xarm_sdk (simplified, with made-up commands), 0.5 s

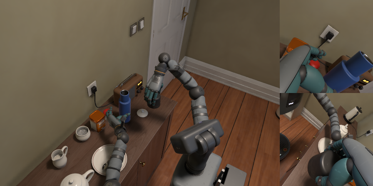R 385 -274 318, 0 0 -100, -8 100 0, 64, tips 16 11 125, 22 90 128, 4 91 126, -13 88 122, -28 90 109. L 570 -190 174, 20 -95 -26, -98 -20 0, 96, tips 15 12 123, 21 -106 124, 4 -106 125, -13 -107 122, -27 -101 104. Camera 39 518 1145, 36 -64 -68, -85 -52 4
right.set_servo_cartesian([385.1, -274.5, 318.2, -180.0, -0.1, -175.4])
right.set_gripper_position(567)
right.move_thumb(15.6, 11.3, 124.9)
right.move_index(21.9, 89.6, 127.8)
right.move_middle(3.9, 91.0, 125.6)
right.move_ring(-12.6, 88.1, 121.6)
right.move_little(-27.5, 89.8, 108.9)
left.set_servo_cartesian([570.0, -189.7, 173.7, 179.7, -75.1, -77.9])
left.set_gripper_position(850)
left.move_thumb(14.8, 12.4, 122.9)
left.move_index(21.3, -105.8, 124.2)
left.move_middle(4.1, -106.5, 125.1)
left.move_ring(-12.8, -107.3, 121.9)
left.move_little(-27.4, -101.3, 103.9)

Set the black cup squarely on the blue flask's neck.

right.set_servo_cartesian([390.4, -283.9, 335.0, -179.5, -0.2, -172.5])
right.set_gripper_position(434)
right.move_thumb(17.5, 59.2, 109.0)
right.move_index(20.6, 70.1, 128.0)
right.move_middle(5.1, 64.7, 120.6)
right.move_ring(-12.6, 87.7, 121.6)
left.set_servo_cartesian([569.7, -190.1, 174.2, 179.9, -75.1, -78.1])
left.move_thumb(14.7, 12.4, 123.0)
left.move_index(21.2, -105.4, 124.4)
left.move_middle(4.1, -106.6, 125.1)
left.move_ring(-12.7, -107.2, 122.0)
left.move_little(-28.2, -104.4, 101.9)
